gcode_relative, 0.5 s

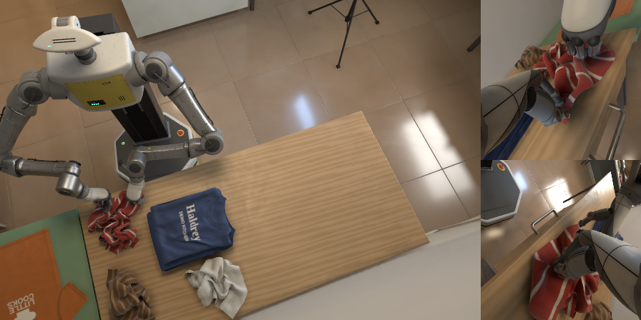R 494 -154 844, 46 -15 -87, -17 95 -26, 0, tips 18 49 134, 25 56 136, 6 49 135, -11 52 131. L 473 0 826, 0 0 -100, -91 42 0, 0, tips 17 -39 134, 23 -53 135, 6 -48 133, -11 -51 131. Base. Camera 944 396 2459, -32 7 -94, 20 98 0

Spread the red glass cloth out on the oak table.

T1 G91 G1 X0.9 Y-15.3 Z33.4 A2.2 B2.8 C-7.6 S0.0
T1 M100 (index) -0.1 -1.1 -0.3
T2 G91 G1 X0.1 Y8.0 Z38.1 A-0.1 B0.0 C1.7 S0.5
